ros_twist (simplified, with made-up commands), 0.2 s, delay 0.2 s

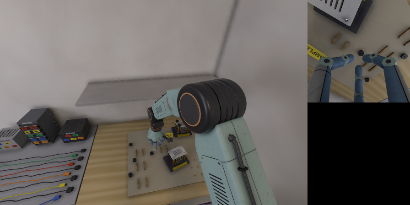R 502 108 110, 1 1 -100, -24 97 0, 22, tips 0 -21 144, 16 9 143, -16 9 143. Base. Camera 56 195 734, 81 -14 -56, -17 -99 0

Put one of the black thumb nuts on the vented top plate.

twist: {linear: {x: 0.007, y: 0.017, z: -0.069}, angular: {x: 0.00, y: 0.00, z: 0.00}}
gripper: {position: 0.036}
thumb: {thumb_x: 0.000, thumb_y: 0.000, thumb_z: 0.000}
index: {index_x: 0.000, index_y: 0.000, index_z: 0.000}
middle: {middle_x: 0.000, middle_y: 0.000, middle_z: 0.000}
cmd_vel: {linear: {x: 0.000, y: 0.000}, angular: {z: 0.00}}
